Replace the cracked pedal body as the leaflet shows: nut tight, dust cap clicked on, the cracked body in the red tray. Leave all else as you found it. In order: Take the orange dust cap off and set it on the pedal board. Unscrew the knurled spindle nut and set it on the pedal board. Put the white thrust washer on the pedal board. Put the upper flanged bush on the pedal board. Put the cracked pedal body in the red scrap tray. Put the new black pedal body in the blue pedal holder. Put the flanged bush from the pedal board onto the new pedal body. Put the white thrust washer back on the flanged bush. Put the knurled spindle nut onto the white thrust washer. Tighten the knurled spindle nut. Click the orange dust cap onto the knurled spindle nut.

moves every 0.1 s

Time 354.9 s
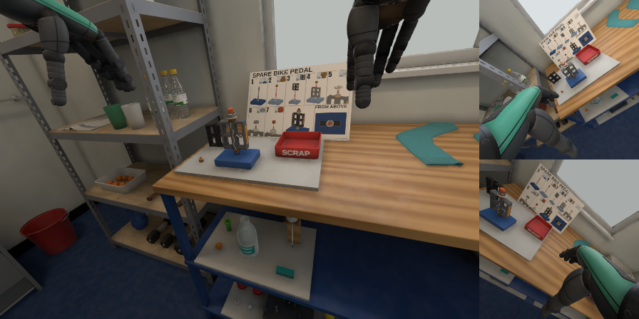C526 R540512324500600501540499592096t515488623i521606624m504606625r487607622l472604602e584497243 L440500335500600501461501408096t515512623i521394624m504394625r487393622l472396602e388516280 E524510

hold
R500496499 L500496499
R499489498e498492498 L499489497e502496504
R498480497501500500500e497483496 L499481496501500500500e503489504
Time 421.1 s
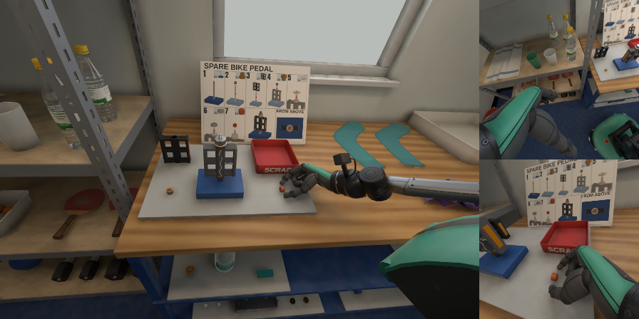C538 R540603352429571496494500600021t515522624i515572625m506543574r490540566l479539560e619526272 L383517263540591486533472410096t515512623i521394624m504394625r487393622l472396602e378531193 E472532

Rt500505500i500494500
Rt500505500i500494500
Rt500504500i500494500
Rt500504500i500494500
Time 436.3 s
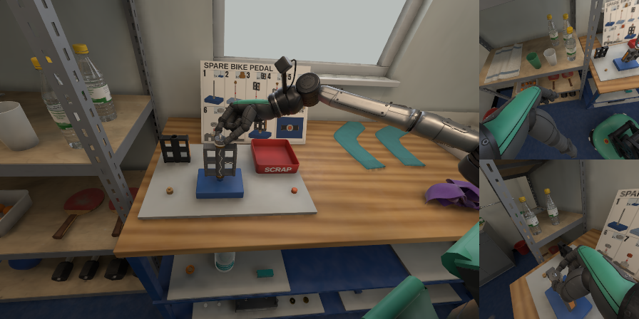C538 R494564355444566450433500575008t513532623i515565626m507544563r490542556l478541551e600535304 L383517262539591486533472410096t515512623i521394624m504394625r487393622l472396602e378531193 E472532

R498498501500484501500
R498499501500486501500
R498499500500488500500
R498498500500492500500
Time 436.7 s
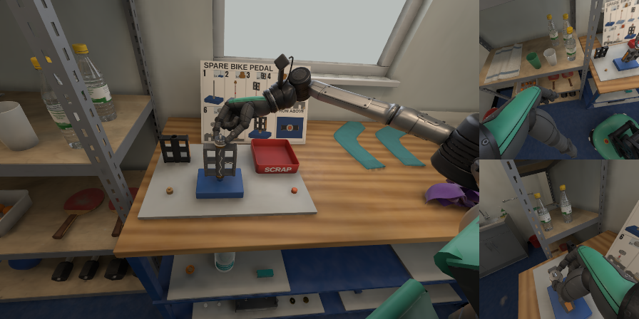C538 R493564355455566440420500560008t513532623i515566626m507544563r490542556l478541551e593536310 L383517262539591486533472410096t515512623i521394624m504394625r487393622l472396602e378531193 E472532

hold
hold
R500499499
hold
hold
Rt509540478i513447466r500501500
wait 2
R500499499
hold
Rt508540479i512449469
Rt504520493i505472490
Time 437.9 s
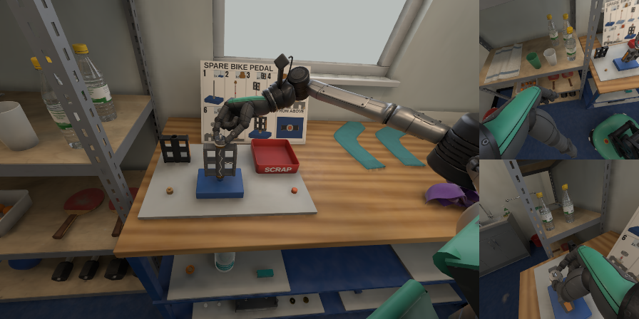C538 R493564355457566438418500557007t513533623i515566626m507544563r490543556l478541551e592536311 L383517262540591486533472410096t515512623i521394624m504394625r487393622l472396602e378531193 E472532

R499499499500501499500t500499500i500500501
R499498499i499501500
R500498499500500500500t500500499i499502499
R500497499t501500499i500502499
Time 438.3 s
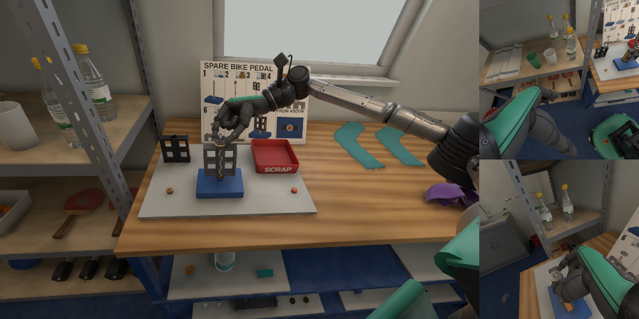C538 R493563355457566438418500557012t513530623i515569626m507544563r490543556l478541551e592536311 L383517262539591486533472410096t515512623i521394624m504394625r487393622l472396602e378531193 E472532

R500496500t501498500i500502500
R500492500t501490501i500507500m500499505r500498504l500499503
R500487500t502486501i500508499m500498507r500499504
R500484500t501490501i500505499m499499507r500497504l501497504
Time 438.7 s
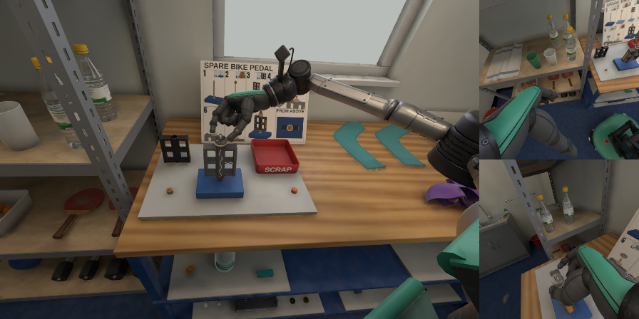C538 R493559355457566438418500558026t514518624i515576625m507543569r490541560l478540554e592535311 L383517262540591486533472410096t515512623i521394624m504394625r487393622l472396602e378531193 E472532

R500484500t501496501m499500506r500499505l501499505
R501489500r500499505
R501495500r500501503
Rt500501500m500501501r500500502l500500501
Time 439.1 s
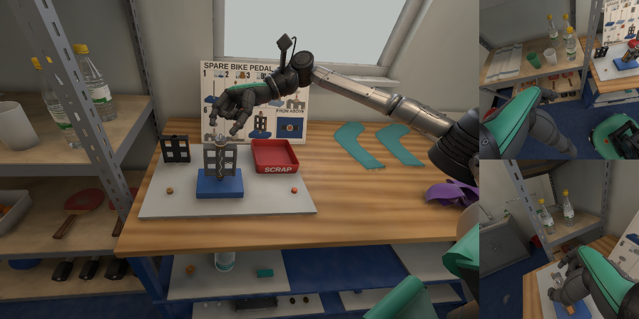C538 R493556355457566438418500558028t515517625i515577625m506543574r490540565l479539559e592534311 L383517262540591486533472410096t515512623i521394624m504394625r487393622l472396602e378531193 E472532

R500499500l500500501
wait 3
Rt500496500i501505501m500500505
Rt500487501i501515501m499505523
Rt500478500i504521500m498528544
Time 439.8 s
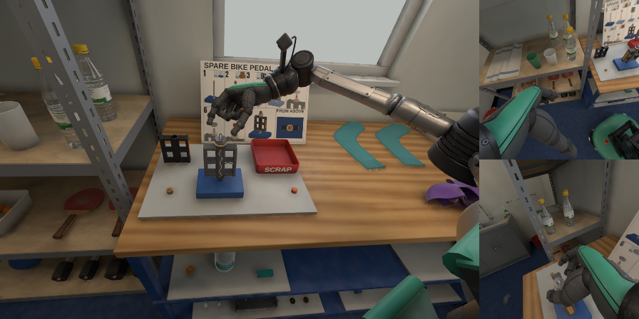C538 R493556355457566438418500558043t515508626i516588626m505545591r490540566l478539559e592534311 L383517262540591486533472410096t515512623i521394624m504394625r487393622l472396602e378531193 E472532

Rt500476498i507521498m499550543
Ri505512499m500555524
Ri505507499m502533505
Rm502515499
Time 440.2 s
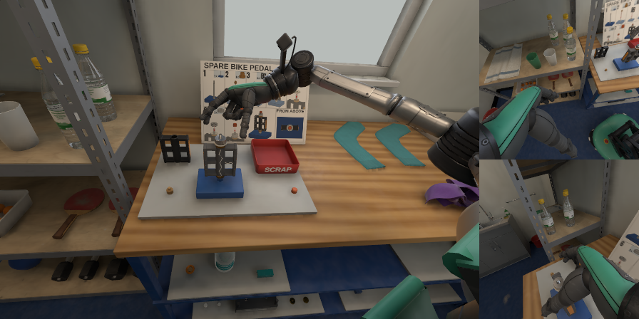C538 R493556355457566438418500558096t515489623i522605624m505601626r490540566l478539559e592534311 L383517262540591486533472410096t515512623i521394624m504394625r487393622l472396602e378531193 E472532

hold
Rm500503500
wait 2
R499499498510500494500t500503501i500496501m500496500
R498498496520499487500t500508501i500491501m500490500
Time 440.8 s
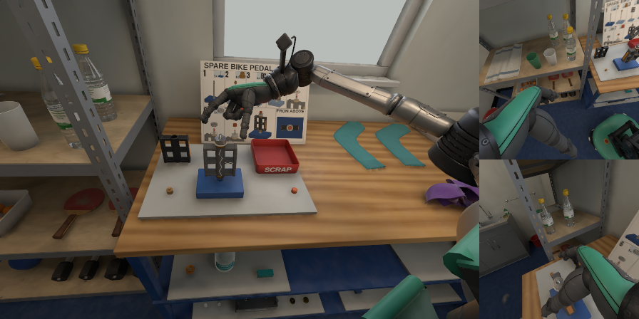C538 R493556355459570441418500558096t515489623i524603625m506605625r490540566l478539559e592534311 L383517262540591486533472410096t515512623i521394624m504394625r487393622l472396602e378531193 E472532

R497496495525499483500t500511501i500490500m500488500
R497497495524500483500t500512500i500493499m500488500
R497499495524500483500t500511500i500492499m500488500
R497500495525500483500t500512500i500489500m500488500e497486501
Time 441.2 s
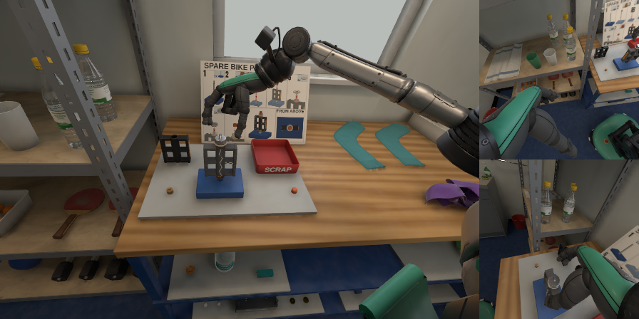C538 R493556354476591466418500557075t515502624i524592626m506591625r490540566l479539559e593529311 L383517262540591486533472410096t515512623i521394624m504394625r487393622l472396602e378531193 E472532

R496500495525500483500t500512500i500488500m500489500
R497499496523503483500t501506500i500498500m500498500
R498500497514520488500t502522497i499491499m500490498r500500498l500500498
R499500499505540494500t500501500i500497500m500497500r500500501l501500500
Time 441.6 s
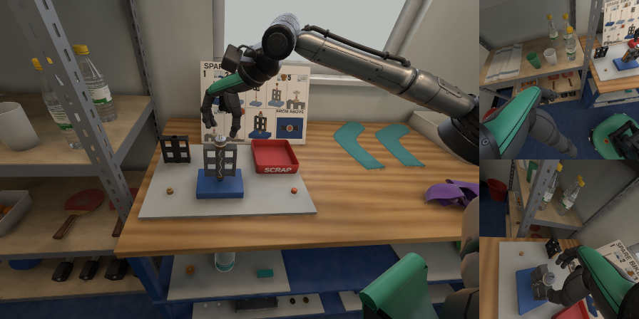C538 R492556354500600499425500566046t516518624i523580625m506579625r490540565l478539559e590525312 L383517263540591486533472410096t515512623i521394624m504394625r487393622l472396602e378531193 E472532

R500500500501551499500t500509498i500492499m500493499r500501500
R500500501500553499500t499492501i501501500m500502501r500500501l500500501e472487514
R500500501500553499500
R500500500500553499500e459483515 Le500499498
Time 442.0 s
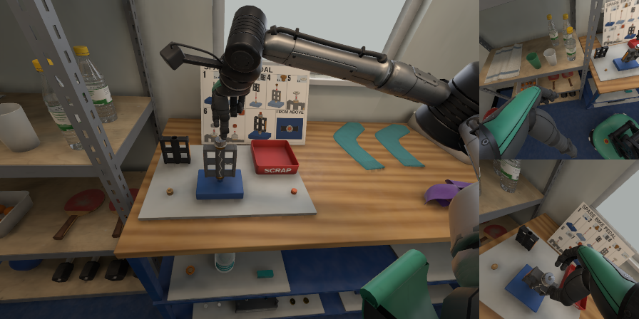C538 R492557354499600500488500599043t515518624i524576625m506577625r490540566l479539560e580521317 L383517263539591486533472410096t515512623i521394624m504394625r487393622l472396602e378531193 E472532

R500501500500553499500
R500500500499553499500e452479509
R499500499499552499500e452468502
R500500499499553498500e452459494
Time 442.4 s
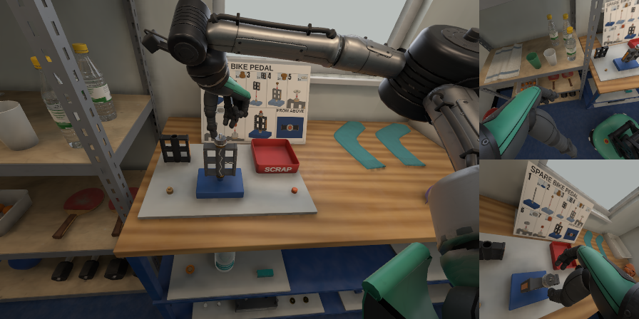C538 R492556354499600500558500581046t515516624i524577625m506577625r490540566l478539560e563511320 L383517262539591486533472410096t515512623i521394624m504394625r487393622l472396602e378530192 E472532

R501499499499553498500e454461489
R501499500499553499500e453466486
R500499501500553500500e458479488
R500498501500549500500e465492493
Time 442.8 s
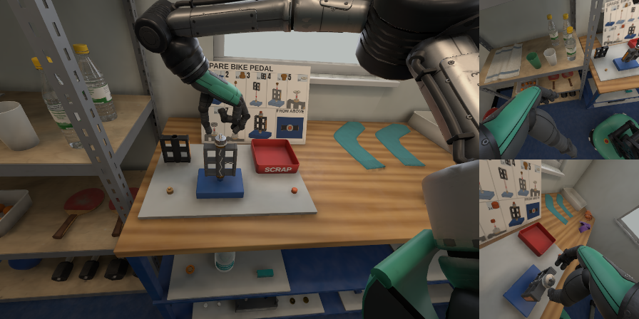C538 R493556354500600500596500528046t515516624i524577625m506577625r490540566l478539560e544498315 L383517262539591486533472410096t515512623i521394624m504394625r487393622l472396602e378530193 E472532

R500499500500532499500
R500500500500514500500
R501500499500502500500
hold
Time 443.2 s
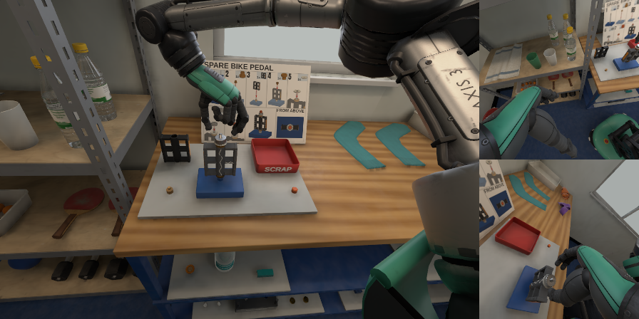C538 R493556354500600500599500490046t515516624i524577625m506577625r490540566l478539560e539498315 L383516262539591486533472410096t515512623i521394624m504394625r487393622l472396602e378530193 E472532

R500499500500498500500
hold
hold
hold
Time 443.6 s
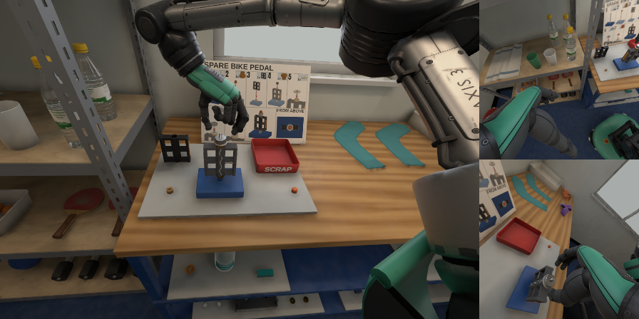C538 R493556354500600500600500491046t515516624i524577625m506577625r490540566l478539560e539498315 L383516262540591486533472410096t515512623i521394624m504394625r487393622l472396602e378530193 E472532

R500506498t500504500i500498500m500497500
R500511498t500506500i500495500m500495500
R500515498t500506500m500495500
R500514499t500505500i500496500m500495500e498502501
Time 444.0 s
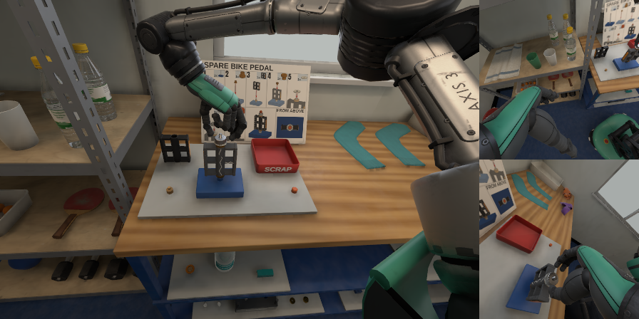C538 R492560353500600500600500492036t515522624i524573625m506572625r490540566l478539560e539499315 L383516262540591486533472410096t515512623i521394624m504394625r487393622l472396602e378530193 E472532

R500511499t500504500i500496500m500495500
R499506499t500504500i500496500m500495500
R500503500499499500500t500504500i500496500m500495500
R500501500499498500500t500505500i500496500m500495500
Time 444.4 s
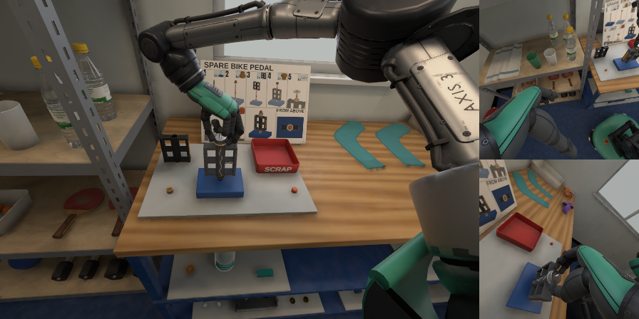C538 R492563353500600500600500492027t515525625i524568625m506567625r490540566l478539560e539500316 L383516262540591486533472410096t515512623i521394624m504394625r487393622l472396602e378530193 E472532

R501500500500497500500t500499500i500496500m500495500
R501499500501495500500i500496500m500495500
R501499500500492500500i500496500m500495500
R500500500500487500500i500496501m501500500
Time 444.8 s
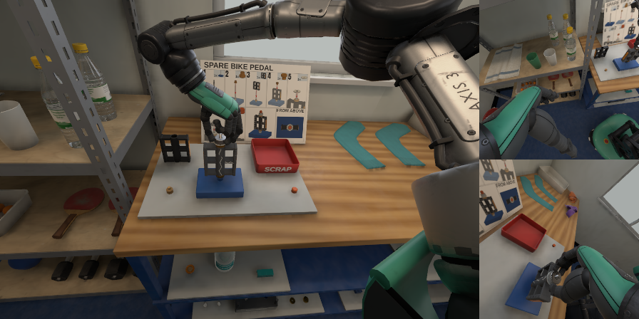C538 R492563353500600500600500501023t515524625i524563625m506561626r490540566l478539560e539499316 L383516262540591486533472410096t515512623i521394624m504394625r487393622l472396602e378530193 E472532

R500500501500475501500i500495500
R500500501500464501500t500505499i499499499m500497499e520489496
R500499500500455501500t501510498i499497498m499494498r500500498l501500498
R500499500500449500500t501513497i499496498m499493498r500500497
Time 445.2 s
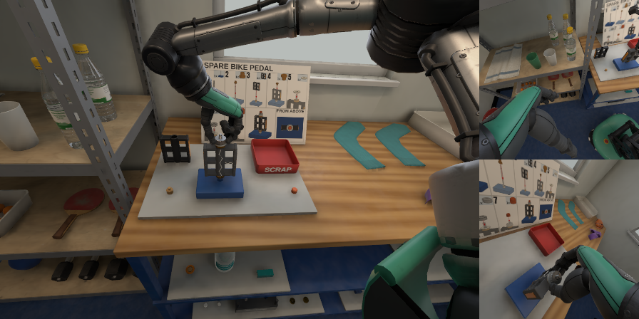C538 R492563354500600500585500553021t516526624i524563625m506561626r490540565l479539558e547496314 L383517262540591486533472410096t515512623i521394624m504394625r487393622l472396602e378530193 E472532

R500499500500446501500i499495498m500493497r500500497l501500497e542496495
R500499500500446501500t499512497r500500497e549504496
R500499500500446501500r500500497l500500498
R500499499500446501500r500500497l500500498
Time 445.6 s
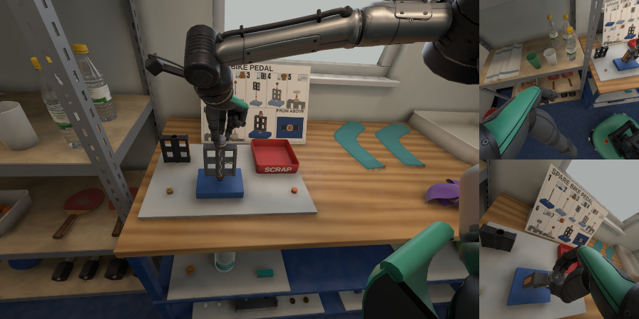C538 R492563354501600499524501597021t516527624i524563625m506562626r490540561l479539556e566497313 L383517262540591486533472410096t515512623i521394624m504394625r487393622l472396602e378530192 E472532

R500499499500446501500m500492497r500500497l500501498
R500499499500446502500
R501499498500446502500t498510498r500501497l500501498
R501499498500446502500e534526490
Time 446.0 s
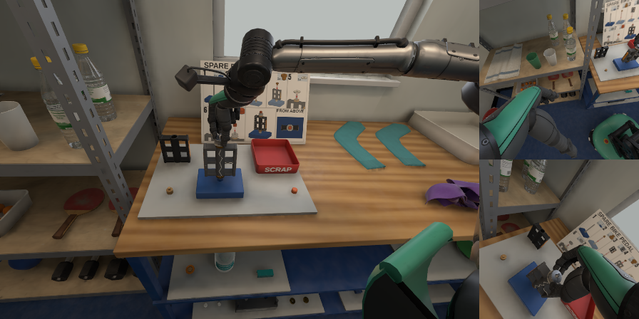C538 R492563354501600500449500586021t516528624i524564625m507563626r490540558l479541553e585508310 L383517262540591486533472410096t515512623i521394624m504394625r487393622l472396602e378530192 E472532

R501499498499448501500
R501499499499450501500m499490496r500501499l500501498
R502499499499451502500e504524505
R503498499499451502500
